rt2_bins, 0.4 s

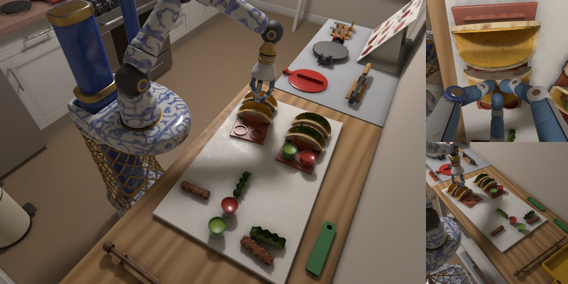R 403 302 102, 3 -17 -99, 94 -32 8, 10, tips 0 -12 147, 11 6 146, -12 8 147. Base. Camera 715 -507 785, -36 56 -74, 84 55 1

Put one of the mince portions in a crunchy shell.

0 145 93 148 125 128 122 144 128 110 128 144 138 128 113 136 128 128 128 128
